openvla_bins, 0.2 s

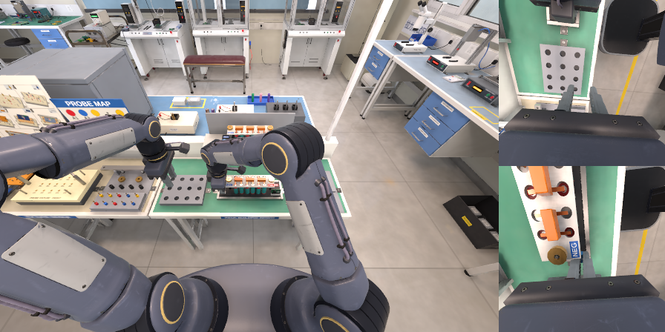R -113 99 752, 0 64 77, 0 77 -64, 4. L -272 46 627, 0 64 77, 0 77 -64, 30. Base. Head 0 50. Camera 697, 0 -64 -77

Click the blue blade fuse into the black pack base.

128 127 134 128 128 128 0 128 128 128 128 128 128 69 128 128 128 128 128
